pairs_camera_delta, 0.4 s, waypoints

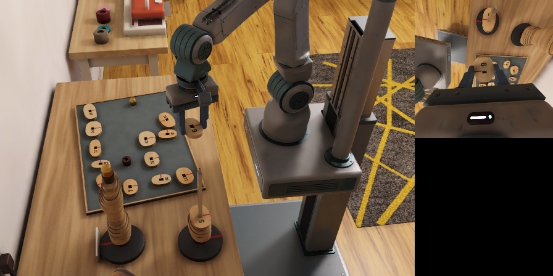R -35 -29 1069, -1 74 68, -91 27 -31, 44. Base. Camera 1014, 1 -74 -67

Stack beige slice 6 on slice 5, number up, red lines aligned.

position x=+18 y=+83 z=-78 rotation rx=-0.6 ry=+8.7 rz=+8.0 grip=-4 | base forward=+0 left=+0 turn_left=+0.0
